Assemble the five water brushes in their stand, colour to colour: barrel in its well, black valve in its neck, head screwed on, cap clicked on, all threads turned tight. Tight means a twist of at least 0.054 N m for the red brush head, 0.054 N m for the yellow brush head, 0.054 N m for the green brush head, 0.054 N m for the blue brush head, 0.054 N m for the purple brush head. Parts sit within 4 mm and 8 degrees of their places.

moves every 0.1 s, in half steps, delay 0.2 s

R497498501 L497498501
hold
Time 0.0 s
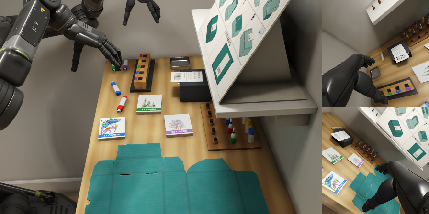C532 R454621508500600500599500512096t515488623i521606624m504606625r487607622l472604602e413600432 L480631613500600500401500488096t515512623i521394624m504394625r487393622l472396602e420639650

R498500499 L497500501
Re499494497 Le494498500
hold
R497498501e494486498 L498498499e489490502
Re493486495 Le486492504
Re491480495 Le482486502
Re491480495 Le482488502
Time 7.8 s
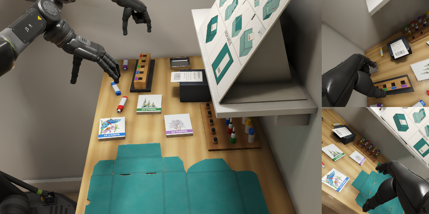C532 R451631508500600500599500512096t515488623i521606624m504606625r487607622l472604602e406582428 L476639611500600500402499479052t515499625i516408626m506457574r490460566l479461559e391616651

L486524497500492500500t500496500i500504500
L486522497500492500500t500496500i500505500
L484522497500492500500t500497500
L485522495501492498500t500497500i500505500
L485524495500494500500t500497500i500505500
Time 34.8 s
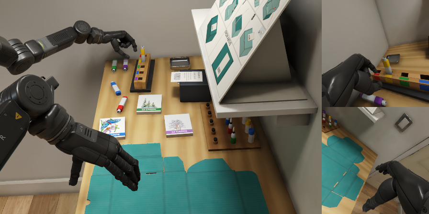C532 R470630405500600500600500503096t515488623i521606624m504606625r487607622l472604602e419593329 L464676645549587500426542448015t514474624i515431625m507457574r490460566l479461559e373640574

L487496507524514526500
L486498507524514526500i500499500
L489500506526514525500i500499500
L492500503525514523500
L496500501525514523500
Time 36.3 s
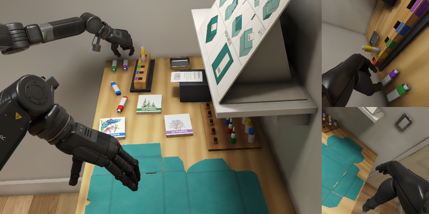C532 R470630405500600500600500503096t515488623i521606624m504606625r487607622l472604602e419593329 L457680649500587549400502497018t515476624i515430625m507457574r490460566l479461559e372629581

L501498496500500500500
hold
hold
L499514498
L499530498500502500500
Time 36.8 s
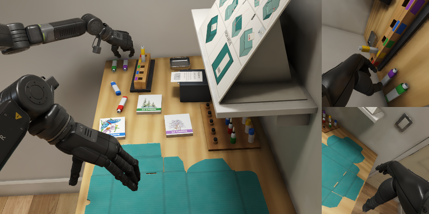C532 R470630405500600500600500503096t515488623i521606624m504606625r487607622l472604602e419593329 L457681649499586550400500498018t515476624i515430625m507457574r490460566l479461559e372629581

L499538496
L499536498
L501532497
L501524497
L501514497
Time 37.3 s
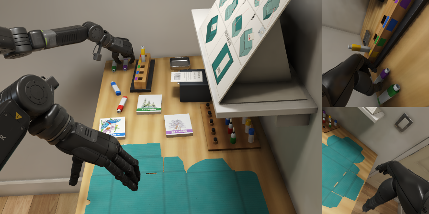C532 R470630405500600500600500503096t515488623i521606624m504606625r487607622l472604602e419593329 L457690649500587550400500499018t515476624i515430625m507457574r490460566l479461559e374632579

hold
hold
Lt501497500i500503500
Lt500491500i500509500
Lt501490500i501510500
Lt501494499i501505499
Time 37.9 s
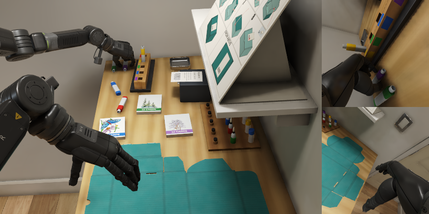C532 R470630405500600500600500503096t515488623i521606624m504606625r487607622l472604602e419593329 L457692649500587550400500499016t514475624i515431626m507457574r490460566l479461559e376634578

Lt501492498i501508498m500500497r500500497l500500497
Lt501492498i501509498
Lt500496499i500505499m500500497r500500497
Lt501495499i501505499m500500497r500500497l501500498
Lt501494498i501506498m500500497l501499498
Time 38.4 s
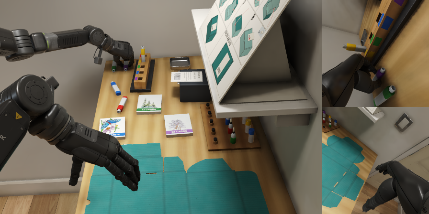C532 R470630405500600500600500503096t515488623i521606624m504606625r487607622l472604602e420593329 L458692649500587550400500499005t515468624i515438626m507457571r490460563l479461557e376634578

L499498498t501495499i501504499m500500497r500499498l500499498
L499488496497496499500t501494498i501506498m500500497r500499498l500499498
L501468491490492495500t500495499i501505498m500499498
L504454488483488489500t500496499i500505499r500499499
L505456483478482485500i500504499
L503464480473480484500
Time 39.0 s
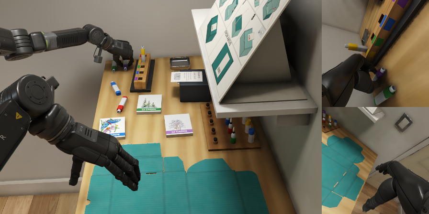C532 R470630405500600500600500503096t515488623i521606624m504606625r487607622l472604602e420593329 L457690648500588547400502496005t515468624i516438625m507456566r490459560l479459554e374633579

L505468477473478484500m499500501
L507470476473478484500
L507474476472478487500
L508472476472478487500
L508474474474478486500e489498500
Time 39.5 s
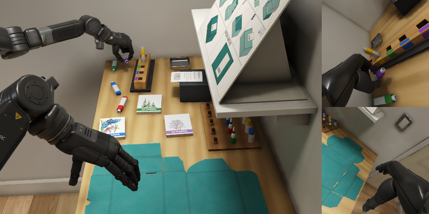C532 R470630405500600500600500503096t515488623i521606624m504606625r487607622l472604602e419593329 L459682643506596527404513477006t515468624i515438625m506456567r490459559l479459553e371632579

L509472471474478486500
L510472469473478488500
L511474466473476488500
L511474466474476488500
L511474466474476486500
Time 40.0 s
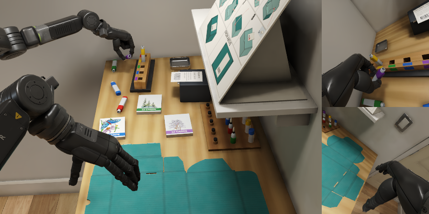C532 R470630405500600500600500503096t515488623i521606624m504606625r487607622l472604602e419593329 L461675635515599504412515454006t515468624i515438625m506456567r490459559l479459553e369632579

L511474466476474485500
L511478464476472485500
L513482464478472485500
L511484464479474484500
L511484466481472483500
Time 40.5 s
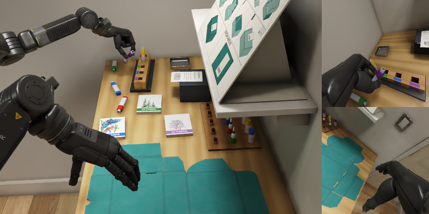C532 R470630405500600500600500503096t515488623i521606624m504606625r487607622l472604602e419593329 L465669626528595487427512432006t515468624i515438625m506456567r490459559l479459553e367637576

L510486467481472483500
L510488467483472481500
L510490469484472480500
L510492467484472480500
L510492467486474477500
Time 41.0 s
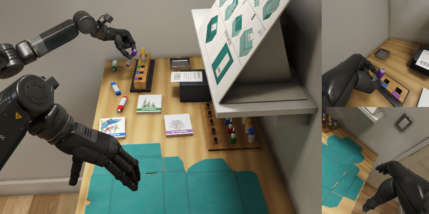C532 R470630405500600500600500503096t515488623i521606624m504606625r487607622l472604602e420593329 L468665617549585481451509413006t515468624i515438625m506456567r490459559l479459553e366648568

L508494469488474477500
L508496469489474474500
L508498469489476474500
L508502469490476472500
L508504469490476472500
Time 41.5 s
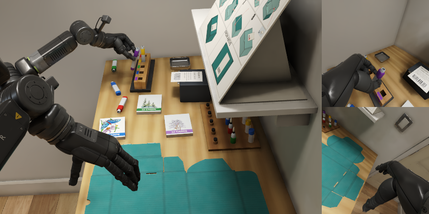C532 R470630405500600500600500503096t515488623i521606624m504606625r487607622l472604602e420593329 L471663609570570486475505403006t515468624i515438625m506456567r490459559l479459553e368660553

L507512472493478475500
L505520477495482479500
L504520486497488484500
L502512493
hold
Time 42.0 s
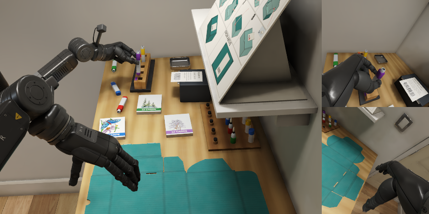C532 R470630404500600500600500503096t515488623i521606624m504606625r487607622l472604602e420593329 L473666603585553496494502400006t515468624i515438625m506456567r490459559l479459553e372669535

hold
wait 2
L500500500
L501500502
hold
hold
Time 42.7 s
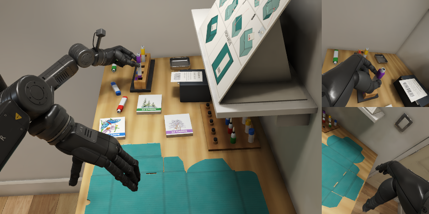C532 R470630404500600500600500503096t515488623i521606624m504606625r487607622l472604602e420593329 L474667603586551497495502400006t515468624i515438625m506456567r490459559l479459553e372670534

hold
L500500500499498498500
L500506500501498497500
L500510500501498497500
L499510498
L502508499
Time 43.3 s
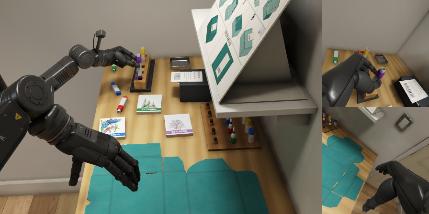C532 R470630404500600500600500503096t515488623i521606624m504606625r487607622l472604602e420593329 L474668603587550498496502400006t515468624i515438625m506456567r490459559l479459553e372670533

L500508500
L500508500
L499510498
L500510500
L500510500e493502505
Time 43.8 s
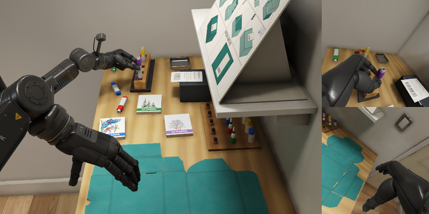C532 R470630404500600500600500503096t515488623i521606624m504606625r487607622l472604602e420593329 L474671603587550498496502400006t515468624i515438625m506456567r490459559l479459553e372670532

L500508500
L500508500
L500508500
L501510497
L502510499
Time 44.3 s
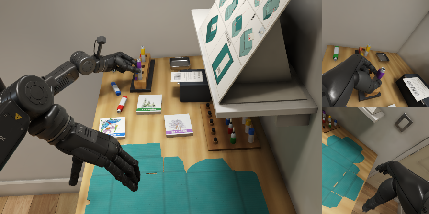C532 R470630404500600500600500503096t515488623i521606624m504606625r487607622l472604602e420593329 L474673603587550498496502400006t515468624i515438625m506456567r490459559l479459553e371671533

L500510500
L500508500
L500508500
L500506500t500498499i501502499
Lt499500500i500501500
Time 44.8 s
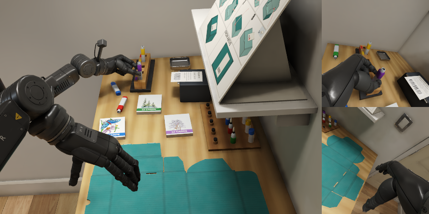C532 R470630404500600500600500503096t515488623i521606624m504606625r487607622l472604602e420593329 L474676603587550498496502400006t515468624i515438625m506456567r490459559l479459553e371671532

Lt500501500i500499500
Lt500502500i499498500
Lt500502500i499497500
Lt500503500i500497500
Lt500503500i500497500m500500502r500500502l500500502
Lm500501504l500501504
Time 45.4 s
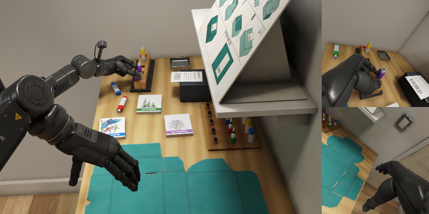C532 R470630404500600500600500503096t515488623i521606624m504606625r487607622l472604602e420593329 L474677603587550498496502400010t514471624i515435625m506456567r490459559l479459553e371671532

Lm500501505
Lt501501500m500501504r500500502l500502503
Lm500500502l500501502
Lm500500502r500500502l500500502
Lm500499502r499500502
hold
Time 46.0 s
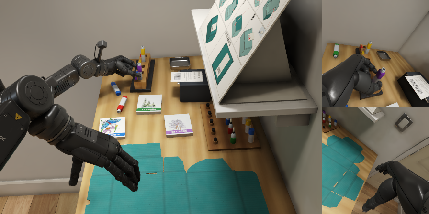C532 R470630404500600500600500503096t515488623i521606624m504606625r487607622l472604602e420593329 L474677603587550498496502400013t515473624i515432625m506457573r490459563l478461559e371671532

Lr500500502
L498498501
L485490505505506507500r500501501
L472482512507510514500r500501501
L472480518510516522500
L480486522511520526500t500501500
L485488524513522530500
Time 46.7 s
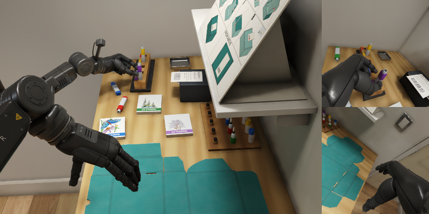C532 R470630404500600500600500503096t515488623i521606624m504606625r487607622l472604602e420593329 L470675604583555496492505400014t515474624i515432625m506456574r490460566l478461559e365668539

L488492526513520530500i500499500
L488492527514520527500
L487492528514522527500
L485492531514524527500
L485494535516524526500t500501500
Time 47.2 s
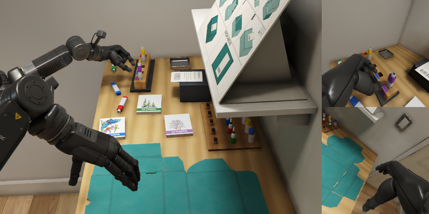C532 R470630405500600500600500503096t515488623i521606624m504606625r487607622l472604602e420593329 L466674610567573490473511404015t515474624i515432625m506456574r490460566l478461559e359659554

L484496538517524524500
L484496539516524522500
L482496540518524521500
L482496540518524521500i500499500e494438542
L482498538520524521500
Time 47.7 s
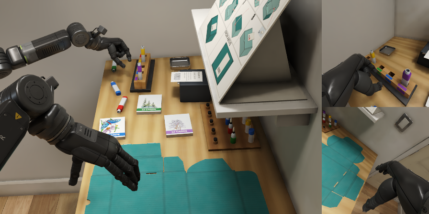C532 R469630405500600500600500503096t515488623i521606624m504606625r487607622l472604602e420593329 L461674620546588489450515415016t515475624i515431625m506456574r490460566l478461559e356644570

L484498538520524521500t500501500
L483500536520524521500
L486500533520524521500
L487502528522524520500
L488502526522524520500
